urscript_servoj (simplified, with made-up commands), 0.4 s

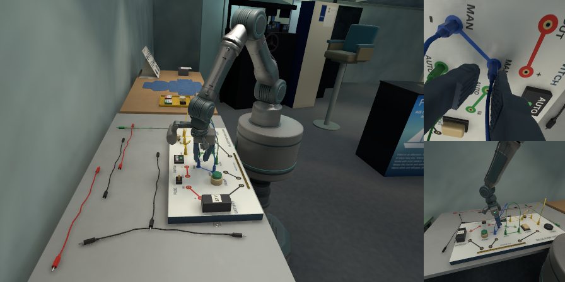R joints -63 37 108 -14 47 148, 285 408 75, 7 -25 -97, 96 27 0, 20. Torso joints 192. Base. Camera 56 1347 629, 17 -88 -44, -97 -22 7
servoj([-1.1035, 0.6430, 1.8809, -0.2412, 0.8250, 2.5807])
rq_move(198)
set_torso([0.192])
set_base([0.000, 0.000, 0.0000])

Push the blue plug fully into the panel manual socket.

servoj([-1.0972, 0.5515, 1.8185, -0.1449, 0.8908, 2.4898])
set_base([0.000, 0.000, -0.0002])
